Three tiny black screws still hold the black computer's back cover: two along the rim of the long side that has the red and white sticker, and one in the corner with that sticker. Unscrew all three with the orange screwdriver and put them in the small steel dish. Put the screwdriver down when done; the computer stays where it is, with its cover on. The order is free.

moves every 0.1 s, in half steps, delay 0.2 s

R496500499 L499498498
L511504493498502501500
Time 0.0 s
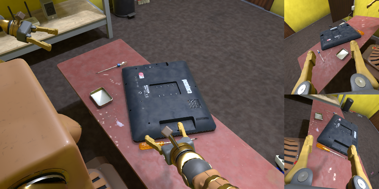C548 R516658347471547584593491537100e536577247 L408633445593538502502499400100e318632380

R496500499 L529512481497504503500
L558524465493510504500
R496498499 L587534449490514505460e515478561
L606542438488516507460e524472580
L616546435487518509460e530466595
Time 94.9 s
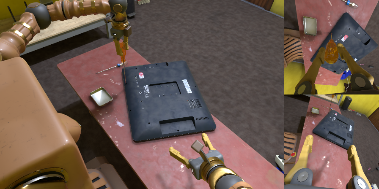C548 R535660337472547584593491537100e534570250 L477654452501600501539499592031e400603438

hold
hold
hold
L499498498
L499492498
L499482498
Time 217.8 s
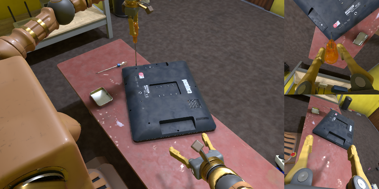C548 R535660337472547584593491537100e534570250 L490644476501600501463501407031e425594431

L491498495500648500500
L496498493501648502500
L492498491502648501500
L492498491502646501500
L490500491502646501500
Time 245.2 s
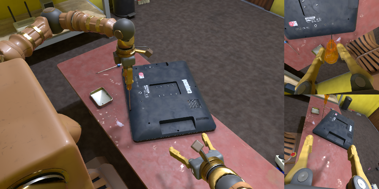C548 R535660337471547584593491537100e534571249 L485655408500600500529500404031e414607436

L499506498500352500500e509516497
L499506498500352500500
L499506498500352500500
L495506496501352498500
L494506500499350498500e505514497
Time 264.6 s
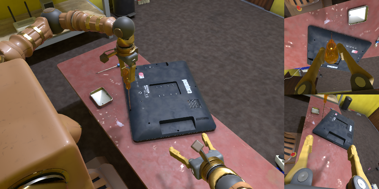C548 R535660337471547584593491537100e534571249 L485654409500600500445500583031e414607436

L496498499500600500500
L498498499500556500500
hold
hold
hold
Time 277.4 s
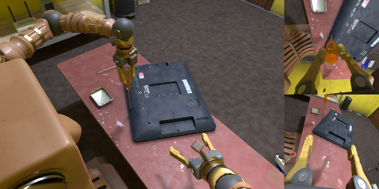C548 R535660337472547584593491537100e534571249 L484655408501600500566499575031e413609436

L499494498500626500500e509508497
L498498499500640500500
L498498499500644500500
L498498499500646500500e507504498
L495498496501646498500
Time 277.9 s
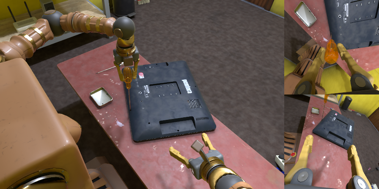C548 R535660337471547584593491537100e534571249 L485654408500600500599500515031e414609435

L499498498500648500500
L499498498500648500500e514502496
L499496498500648500500
L499498498500646500500
L499496498500646500500e509508497
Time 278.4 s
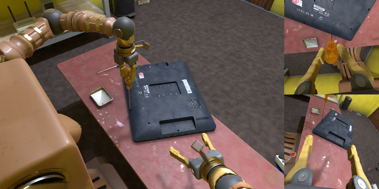C548 R535660337472547584593491537100e534571249 L485654408500600500570500429031e414608435

L498498499500646500500
L496498499500646500500
L496498499500648500500
L499498498500648500500e514504496
L498498499500648500500
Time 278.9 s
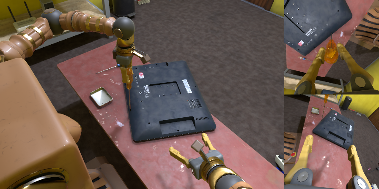C548 R535660337471547584593491537100e534571249 L485654408500600500464500407031e414607436

L498498499500646500500
L498496499500646500500e509506497
L498498499500646500500
L498498499500648500500
L498500499500648500500e516508494
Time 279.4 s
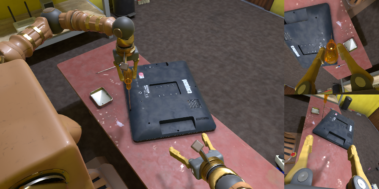C548 R535660337471547584593491537100e533571249 L485654408500600500401500484031e413607436

L498498499500648500500
L497498495502646501500
L499496496502646501500e514502496
L499496498500646500500
L498498499500648500500e509508497
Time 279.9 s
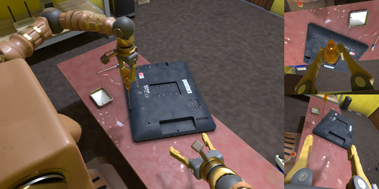C548 R535660337472547584593491537100e534571249 L485654408500600500437500578031e413607436

L498498499500640500500
L498498499500600500500
L498498499500556500500
hold
hold
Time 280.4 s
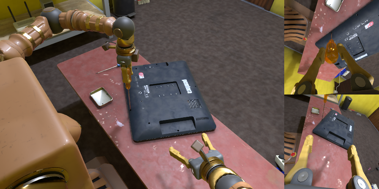C548 R535660337471547584593491537100e534571250 L485654408500600500523500597031e414606436

hold
L499498498
hold
hold
L499498498
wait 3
L497500497
L497506497
L496512499
L499510498
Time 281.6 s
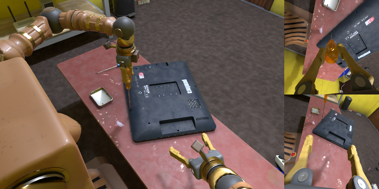C548 R535660337472547584593491537100e534571249 L485654408500600500528500596031e414606436

L499506498500494500500
L499504498500454500500
L499504498500410500500e509516497
L499506498500374500500
L499506498500358500500
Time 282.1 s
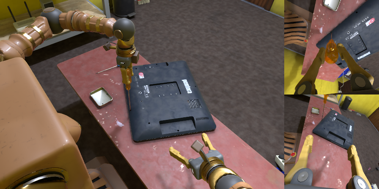C548 R535660337472547584593491537100e534571249 L485655408500600500526500596031e414606436

L499506498500352500500e509514497
L499506498500352500500
L495506494501352498500
L495506494501352498500e509514497
L494506498499352498500
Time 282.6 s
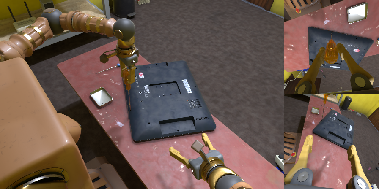C548 R535660337472547584593491537100e534571249 L485655408500600500434500575031e414607435

L498506499498352499500
L498506499498352499500e512516495
L498506499498352499500
L499506498500352500500
L499506498500352500500e509514497
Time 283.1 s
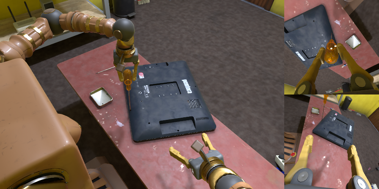C548 R535660337472547584593491537100e534571249 L485655408500600500402500481031e414608435

L499506498500352500500
L499506498500350500500
L496506501498350499500e512514495
L496506499498352499500
L496506499498352499500
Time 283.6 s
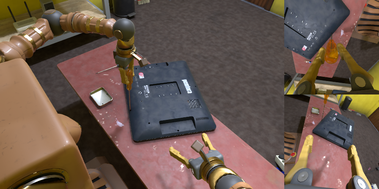C548 R535660337472547584593491537100e534571249 L485655408500600501467501406031e414608435

L497506495500352500500e512516495
L497506495500352500500
L497506497498352499500
L499506498498352499500e514516494
L499506498498352499500
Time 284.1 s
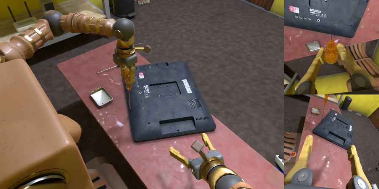C548 R535660337472547584593491537100e534571249 L485655408500600501565500424031e414609435

L499506498498352499500
L498506499498352499500e507516496
L498506499498352499500
L499506496500358500500
L499506496500398500500
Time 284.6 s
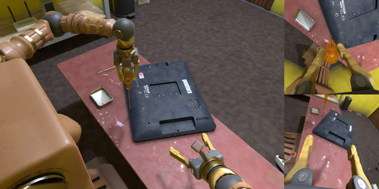C548 R535660337472547584593491537100e534571249 L485655408500600500598500518031e414610435

L499506496500442500500
hold
hold
hold
hold
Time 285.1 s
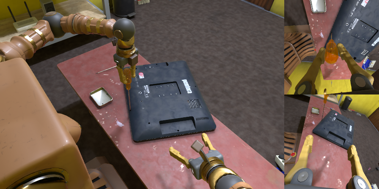C548 R535660337472547584593491537100e534571249 L485655408500600500567500574031e414610435

L498498499
L499492498500508500500
L499490498500546500500e509508497
L499490498500592500500e514504496
L499494498500626500500e507506498
L498498499500640500500
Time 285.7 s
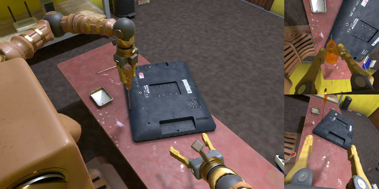C548 R535660337472547584593491537100e534571249 L485654408500600500571500571031e414610435

L498498499500644500500
L498498499500646500500e509504497
L499496498500646500500
L499496498500646500500
L499498498500648500500e507504498
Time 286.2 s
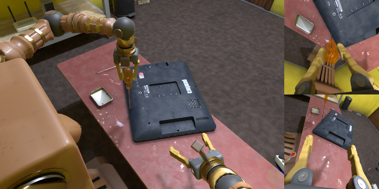C548 R535660337471547584593491537100e534571249 L485654408500600500599500484031e414609435

L499498498500648500500
L496498499500648500500
L496498499500646500500e509504497
L496498499500646500500
L496498499500646500500
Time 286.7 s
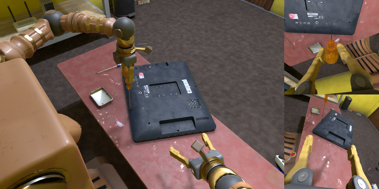C548 R535660337472547584593491537100e534571249 L485654408500600500535500406031e414609435

L498498499500648500500e509506497
L498498499500648500500
L498498499500648500500
L498498499500646500500e516504494
L499496498500646500500
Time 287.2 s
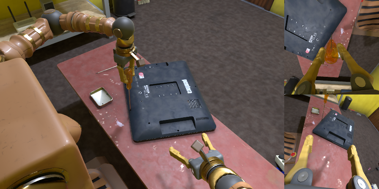C548 R535660337471547584593491537100e534571249 L485654408500600500437500423031e414608435

L498498499500646500500
L499498498500648500500e516506494
L498498499500648500500
L498498499500648500500
L498498499500646500500
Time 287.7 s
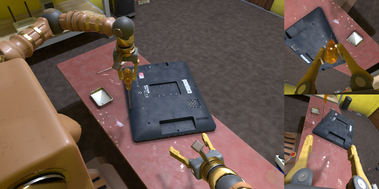C548 R535660337472547584593491537100e534571249 L485654408500600500401500516031e414607436

L499498496502646501500e516506494
L499498496502646501500
L499498498500648500500
L499498498500640500500
L499496498500600500500e509508497
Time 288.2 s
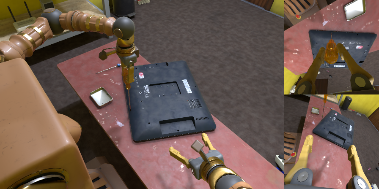C548 R535660337471547584593491537100e534571249 L485654408500600500464500593031e414607435

L498496499500556500500
L498498499
hold
hold
hold
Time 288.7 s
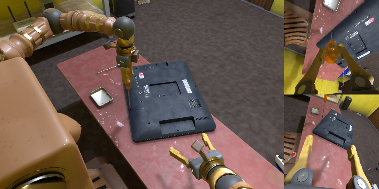C548 R535660337471547584593491537100e534571250 L485654408500600500528500596031e414607435

hold
L498500499
L498506499
L498510499
L499510498
L495504496501492498500
L495504496501454498500
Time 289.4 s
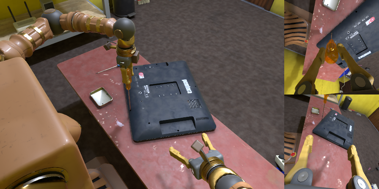C548 R535660337472547584593491537100e534571249 L485655408500600500528500596031e414608435

L495504494501410498500
L497504495500374500500e514510496
L496504499498358499500
L496504499498354499500
L498504499498352499500e512516495
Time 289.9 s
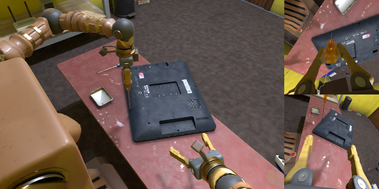C548 R535660337472547584593491537100e534571249 L485655408501600501490499599031e414607436

L497506497498352499500
L499506498498352499500
L499506498498352499500e512514495
L499506498498352499500
L498506499498352499500
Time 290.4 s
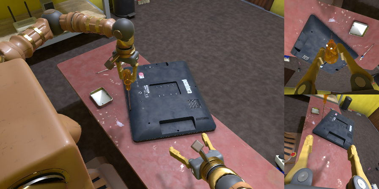C548 R535660337472547584593491537100e534571249 L485655408500600501409500542031e414608435

L494506498499352498500e507518496
L497506495501350498500
L499506498500350500500
L499506496500352500500
L496506501498352499500e512512495
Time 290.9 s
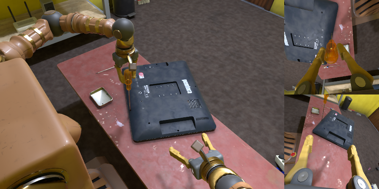C548 R535660337472547584593491537100e534571249 L485655408501600500425501434031e414609435

L499506498500352500500
L496506499498352499500e514518494
L497506495500352500500
L496506499498352499500
L496506499498352499500e507516496
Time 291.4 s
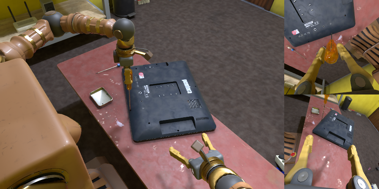C548 R535660337472547584593491537100e534571249 L485655408500600501519501402031e414610435

L497506497498352499500
L497506497498352499500
L497506497498350499500e514516494
L499506498498350499500
L499506498498352499500
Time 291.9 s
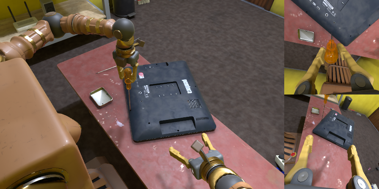C548 R535660337472547584593491537100e534571249 L485655408500600501594500467031e414611435

L498506499498352499500e510518495
L498506499498360499500
L499506498500398500500
L499506498500442500500
hold
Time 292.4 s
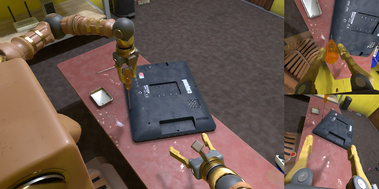C548 R535660337471547584593491537100e534571249 L485655408500600500583500556031e414612435

hold
hold
hold
L498498499
L498492499500508500500e509488498
L498490499500546500500e506482500
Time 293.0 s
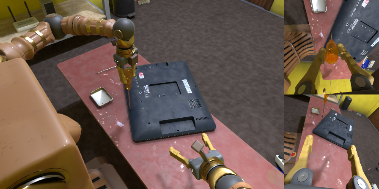C548 R535660337472547584593491537100e534571249 L485655408500600500566500575031e414612435

L498490499500592500500
L499494498500626500500
L499496498500640500500
L499498498500644500500e507502498
L499496498500646500500
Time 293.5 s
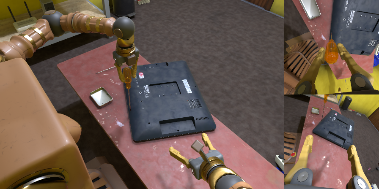C548 R535660337472547584593491537100e534571249 L485654408500600500590500543031e414609435

L499498498500646500500
L498498499500648500500e507506498
L499498498500648500500
L497498497500648500500
L499498498500646500500e507506498
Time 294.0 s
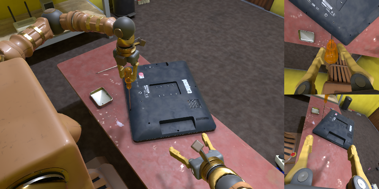C548 R535660337472547584593491537100e534571249 L485654408500600500584500445031e414607435

L499498498500646500500
L498498499500646500500
L496498499500646500500e507506498
L496496499500648500500
L496498499500648500500
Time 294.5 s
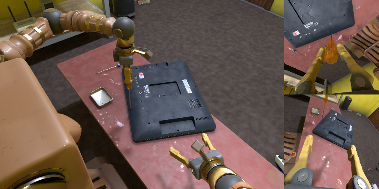C548 R535660337472547584593491537100e534571249 L485654408500600500494500400031e414607435

L498496499500648500500e509506497
L498498499500646500500
L498498499500646500500
L498498499500646500500e516508494
L499498496502648501500
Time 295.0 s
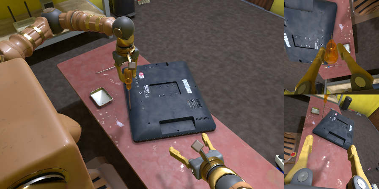C548 R535660337471547584593491537100e534571249 L485654408500600500411500455031e414607436

L497498495502648501500
L498498499500648500500
L498498499500646500500e509508497
L498498501500646500500
L498498499500646500500
